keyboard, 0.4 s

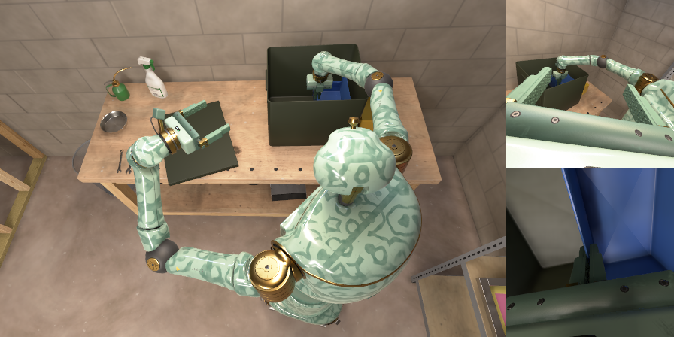R 234 1115 995, 1 100 1, 100 -1 -2, 3. L -151 657 530, 80 7 60, 61 -8 -79, 110. Camera 1327, -6 87 48, 100 6 0

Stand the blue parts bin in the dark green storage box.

R> f77 x3
